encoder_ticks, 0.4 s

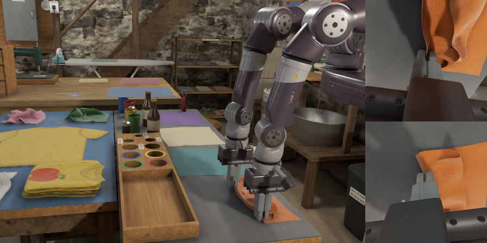R joints -15 69 17 81 -1 13 106, 455 -84 14, 0 0 -100, -100 0 0, 2. L joints -14 60 34 72 1 14 -78, 443 96 15, 0 -1 -100, -100 1 0, 5. Torso joints 838. Base. Camera 822 812 486, -21 -94 -28, -98 21 3
1876,2836,2236,2966,2034,2200,3257,2,1894,2733,2432,2870,2062,2205,1157,5,838,0,0,2048

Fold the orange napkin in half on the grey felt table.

1877,2836,2238,2967,2035,2199,3256,1,1894,2733,2432,2869,2063,2206,1156,0,837,0,0,2048
